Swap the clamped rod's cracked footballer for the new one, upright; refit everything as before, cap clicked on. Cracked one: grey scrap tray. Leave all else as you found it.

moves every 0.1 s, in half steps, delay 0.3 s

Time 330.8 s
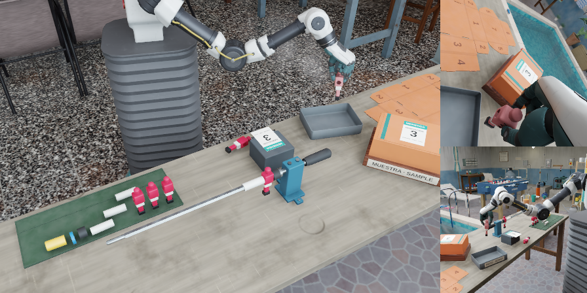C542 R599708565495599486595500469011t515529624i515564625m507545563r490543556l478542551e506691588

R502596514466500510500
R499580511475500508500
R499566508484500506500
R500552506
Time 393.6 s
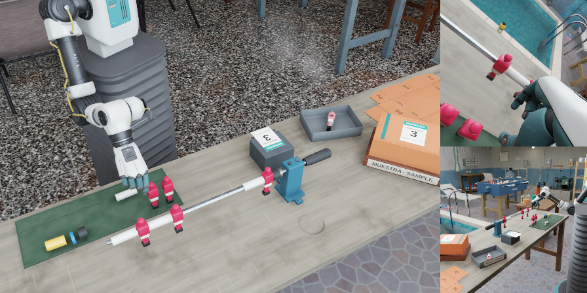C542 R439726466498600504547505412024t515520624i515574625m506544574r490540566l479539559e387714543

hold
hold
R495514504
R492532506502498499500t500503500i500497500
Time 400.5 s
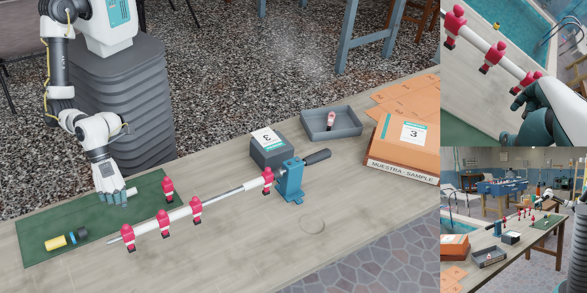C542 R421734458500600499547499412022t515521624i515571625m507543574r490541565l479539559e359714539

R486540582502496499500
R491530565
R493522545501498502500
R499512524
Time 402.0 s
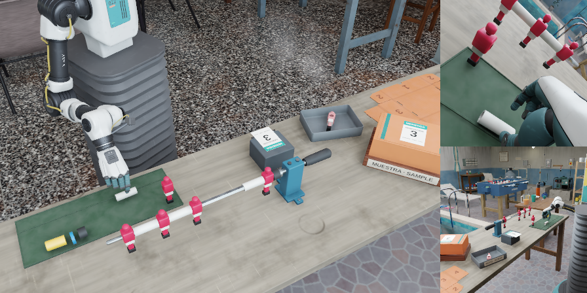C542 R417748484500600500551500414022t515521624i515572625m507543574r490540566l478539560e352720562

R501512504
R499526508500502500500
R499538508t501505500i501496500m500500499r500500499l500500499
R501538504t500504500i500496500m499500500r501500500l501500500
R501534502t500504500i500496500r500501500
R500524500t500504500i500496500m500500501r500500501
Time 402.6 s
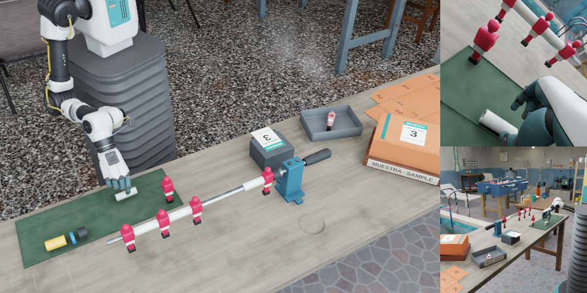C542 R417752484500600500550500413022t515521624i515572625m507543574r490540566l478539560e352720564

R501512502i500496500
R501506502t500504500i500495500
Rt500504500i500495500
Rt500504500i500495500
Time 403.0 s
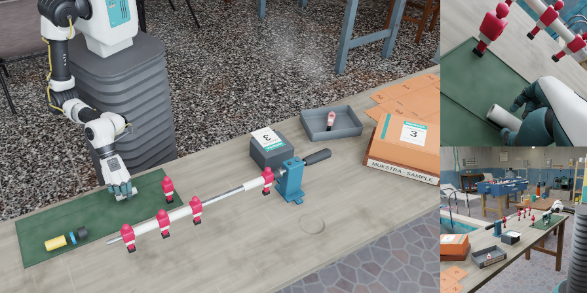C542 R416758484500600500550500413014t515526624i516568625m506543574r490540566l479539560e353721566

Rt500501499i500498499r500500499
Rt501507498i501493498m500500498r500500498l500500499
Rt501512497i502488496m500500497r500500497l500500497
R502486499t501514496i502487496r500500497
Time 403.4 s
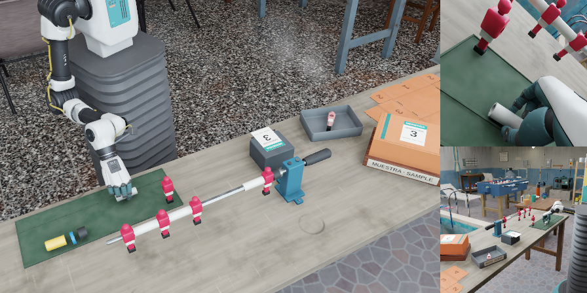C542 R417759485500600500550500413010t515529624i515564626m507543574r490540566l479539560e353721566

R503466497t501514496i502487496m500500497r500500497l501500497
R501448486i502486496m500500497r500500497l501500498
R497438471m500500497r500500497l501501498
R489442449m500500497r500500497l500500498
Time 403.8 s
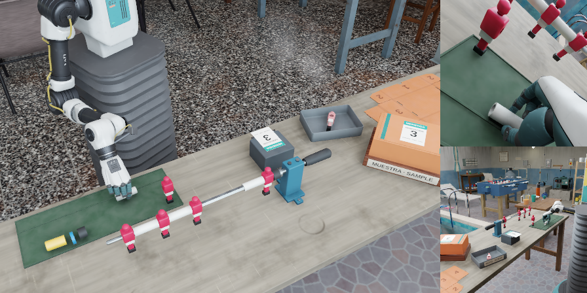C542 R417756484500600500550500413008t515530624i516563625m507543571r490540563l479539557e353721565

R481456427500502500500
R472470411m500500497r500501497l500500498
R469474401
R468476399500502500500m500500497l500501498
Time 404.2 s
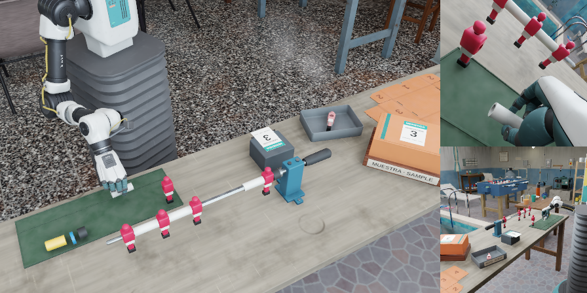C542 R415746475500600500549500413008t515530624i516563625m507543568r490540560l479540554e349717552

R468478399
R469478401499502498500m500501498r499501499l500501499
R469476401499502498500
R469476401
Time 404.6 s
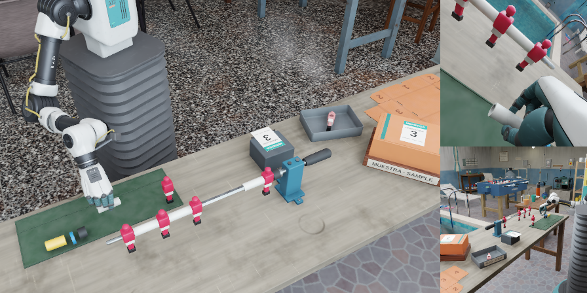C542 R408742455500600501548501413008t515530624i516563625m507543565r491541558l479540552e344708535

R470478402498502501500m500501499r500501499l500501499
R478480409
R493480417498502501500
R509480424
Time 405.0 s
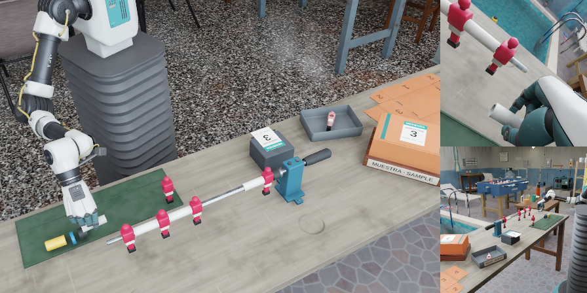C542 R402739435500600501547500412009t515530624i516563625m507545563r490542557l478541551e348700523

R525482430
R531484443
R533486465
R524490482
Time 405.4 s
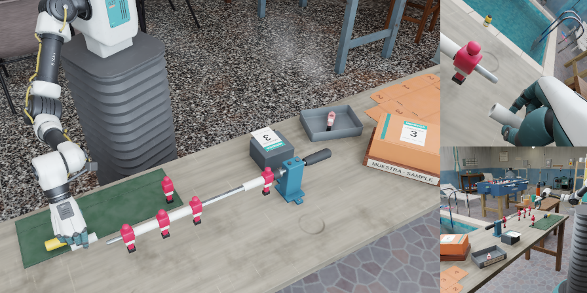C542 R403736418500600501547500412009t515530624i516563625m507545563r490542556l478542551e362694514

hold
hold
hold
hold
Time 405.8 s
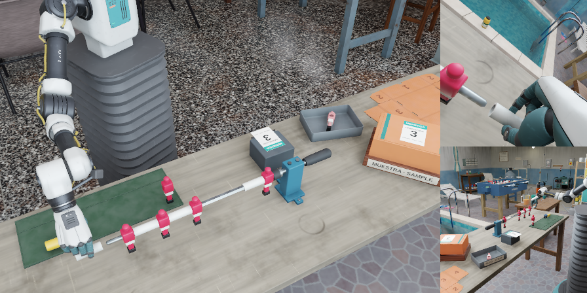C542 R408734412500600500547500412009t515530624i516563625m507545563r490542556l478542551e372690510

R501496504
hold
R506496508499502498500
R514494514500504500500
R527494519498506501500
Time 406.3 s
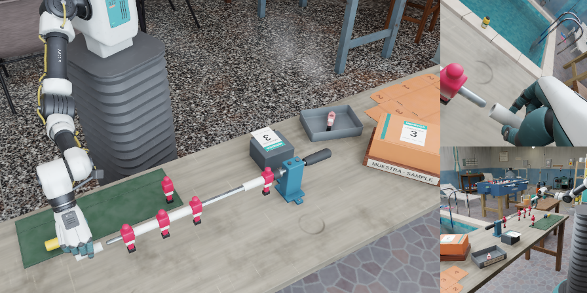C542 R408734413500600500547500412009t515530624i516563625m507545563r490542556l478542551e372690510

R534494521
R543496527
R551496530
R561496532
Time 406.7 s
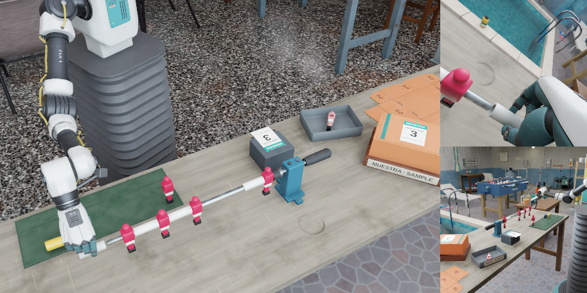C542 R411734415500600499544500410009t515530624i516563625m507545563r490542556l478542551e373693512

R562496534
R558494532
R546496527
R530496517
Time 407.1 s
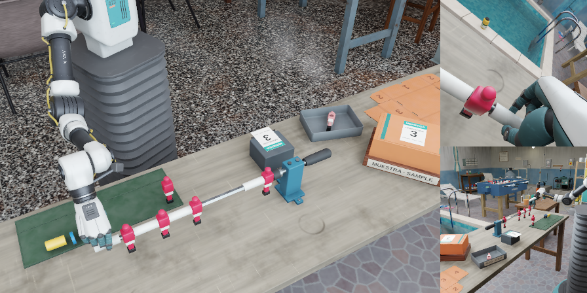C542 R421734420500600499544500410009t515530624i516563625m507545563r490542556l478542551e380696516

hold
hold
R500494503
R500494503
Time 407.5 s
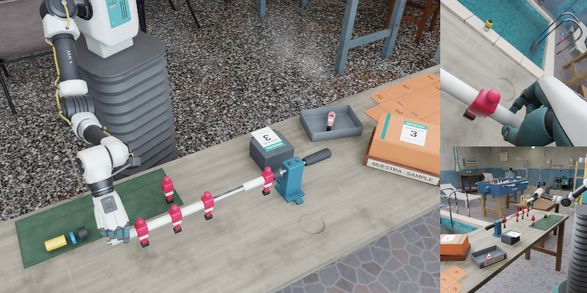C542 R430734424499600499544500410009t515530624i516563625m507545563r490542556l478542551e384697518

Rt502510498i501490497r500501500
Rt500503499i500496499
R497494503t500499500i500501500r500499500
Rt500497500i500503500r500499500
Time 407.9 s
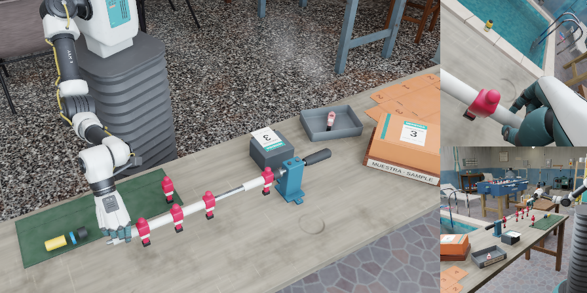C542 R430734424500600499544500410009t515530624i516563625m507545563r490542556l478542551e384697518

R497490503t500501500i500501500
R498474504502498499500t500499500i500502500
R496454508t500492500i500509500m500499502r500500502l500499501
R493446526500498500500t500492500m500499506r500500504l500498504
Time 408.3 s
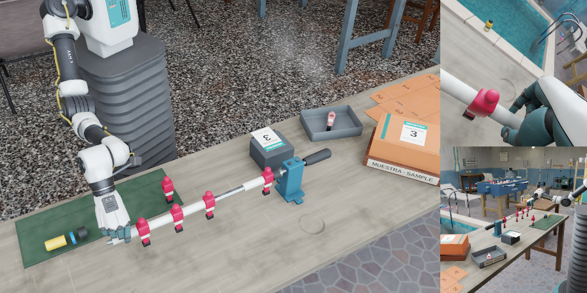C542 R429734424500600499544500410013t515527624i516565625m507545563r490542556l478542551e384697518

R490450547500498500500m500498507r500499503l500499503
R489464571t500497500m500499507r500499506l501499505
R493474585m499500506
R511488590r500499504l500500503
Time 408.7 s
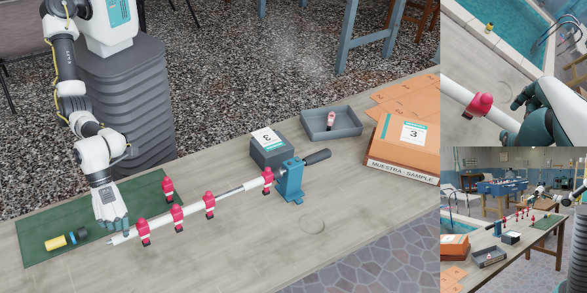C542 R428725429500600500545500411023t515521624i516574625m507544568r490541559l478540554e380698518

R530498589503500500500r500500502l500500502
R552506590504500502500m500500501r500500502l500500502
R564510592505500503500
R570510593505500503500
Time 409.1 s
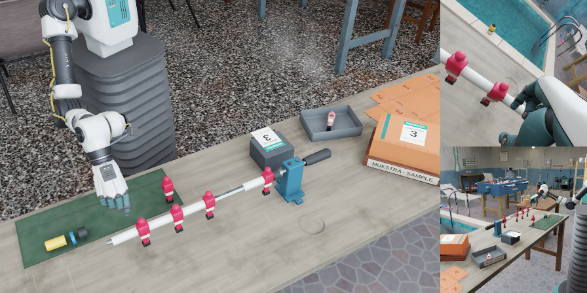C542 R429722445500600500545500411025t515519624i516574625m506544574r490540564l478540557e376706526

R569510591
R562508586504500502500l501499501
R557508580504500502500
R546506564
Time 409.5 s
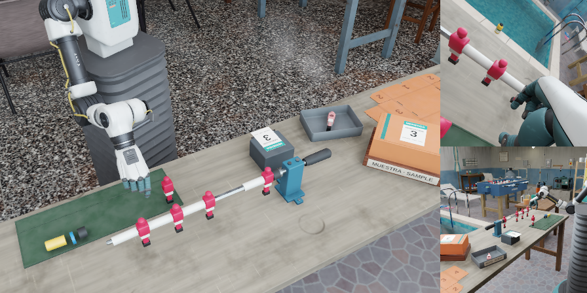C542 R442725463499600503545503411025t515519624i516574625m506543574r490540566l478540559e389712540

R533504545
R516500526501500502500
R506498510
hold
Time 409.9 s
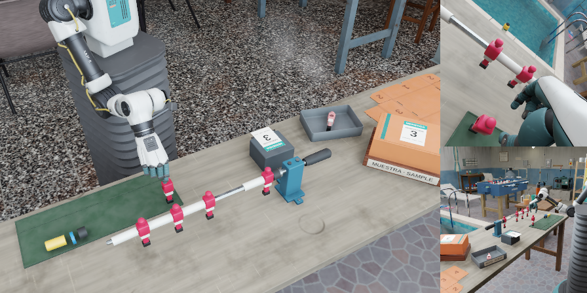C542 R451727476498600504545505411025t515519624i516574625m506543574r490540566l479539560e400713553

hold
hold
hold
hold
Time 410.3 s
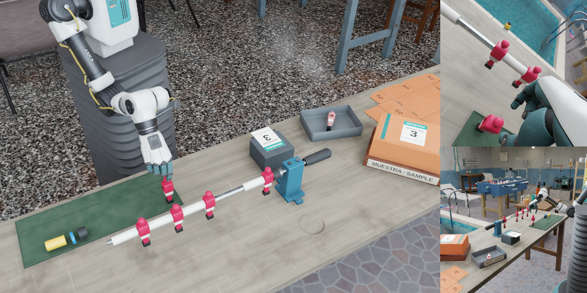C542 R452727477497600505545506411025t515519624i516574625m506543574r490540566l479539560e401713553

R498496504
hold
R498496504
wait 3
R500516503
R498536504500498500500
R497554505t500505499i500495499l500500499
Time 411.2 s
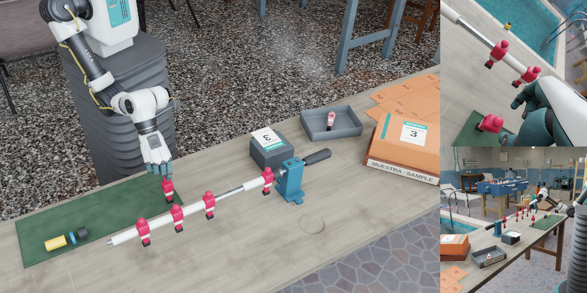C542 R452727477497600505545506411025t515519624i516574625m506543574r490540566l479539560e401713554

R498554504t500505500i499495500l500501500
R500546503l500501500
R500530503t500503500i500497500l500500501
R500514503t500503500i500495500
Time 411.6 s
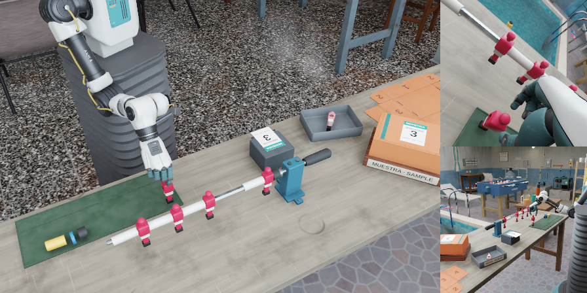C542 R452736477497600505546506411020t515522624i515571625m506543574r490540566l479539559e397715556

R500506503t500503500i500495500
Rt500503500i500496500
Rt500503500i500495500
Ri500496499l500500499
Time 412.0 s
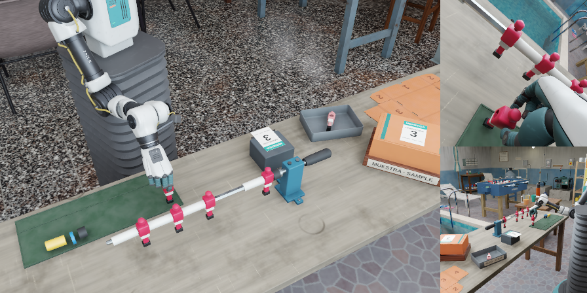C542 R452741477497600505546506411014t515526624i515567626m506543574r490540566l479539560e396716557

Rt500508498i501491497m500500498r500500498l500500498
Rt501513496i502486495m500500497r500500497l501500497
R500484503t501514496i502487496m500500497
R498462501t501514496m500500497r500500497l501501497
R492442494m500500497r500500497
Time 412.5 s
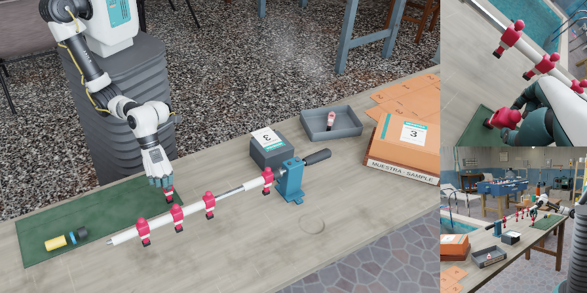C542 R452741477497600505546506411012t515527624i515564625m506544572r490540564l479539558e396716557

R477436482m500500497l500500498
R458448462m500500497r500500497l500500498
R438470442
R422490429m500500497r500501497l500501498
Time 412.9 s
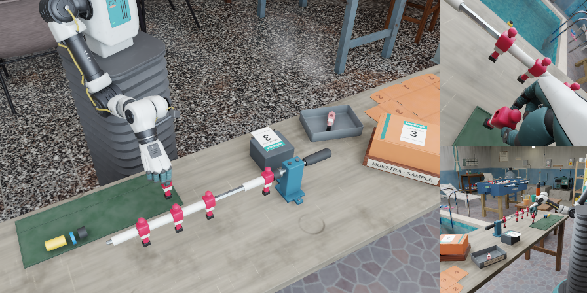C542 R450732476497600505546506411012t515527624i515564625m506544569r490540561l479540555e396715553

R414498423
R413498421m500500497l500501498
R416496422m500501498r499501498
R416496422500500500500
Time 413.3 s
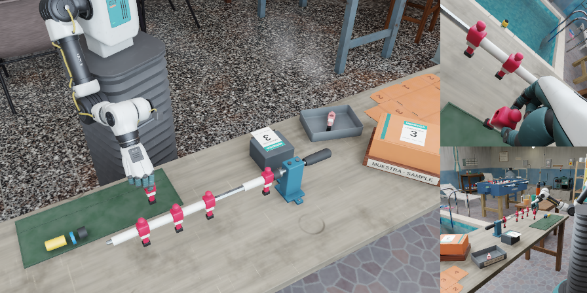C542 R436729462497600505546506411012t515527624i515564625m506544565r491541558l479540553e382713539

R415496420
R415496420
R415496420m500501499r500502499l500501499
R427498423
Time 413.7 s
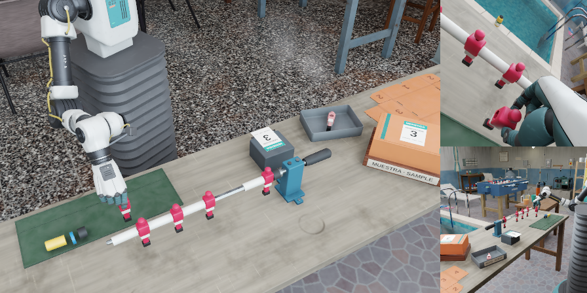C542 R419729446497600506546506411012t515527624i515564625m506545563r490542556l478541552e365706526

R449500420
R479502419
R513504419
R533504433
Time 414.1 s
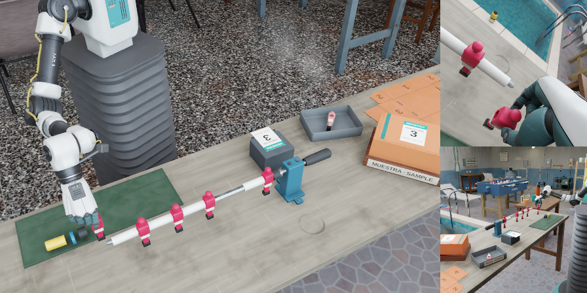C542 R405730429497600506546507411013t515527624i515564625m506546563r490543555l478542551e357697517

R539502457
R529500481
R515498496
R504496502
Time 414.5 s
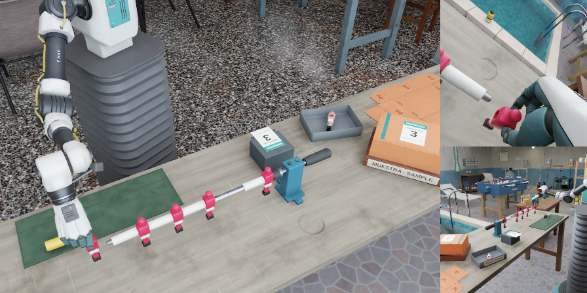C542 R408731415497600506546507411013t515527624i515564625m506546562r490543555l478542551e373689509

hold
hold
R511496509
R521496516497502500500
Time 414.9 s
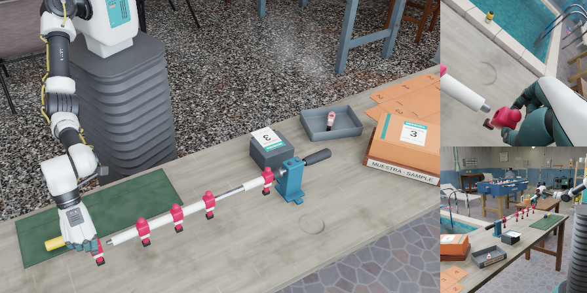C542 R410732414497600506546506411013t515527624i515564625m506546562r490543555l478542551e376688509

R530496520
R534494521
R542494525
R551496530
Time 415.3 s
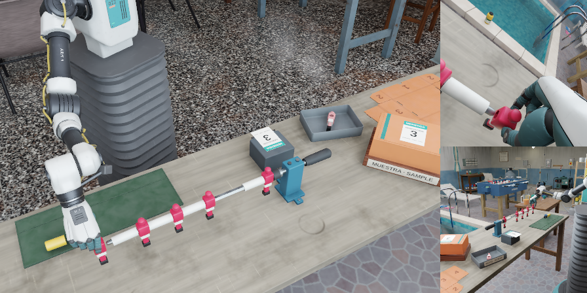C542 R414732416497600504545505411013t515527624i515564625m506546562r490543555l478542551e377690511

R555496532
R555496532
R546496527
R535496520
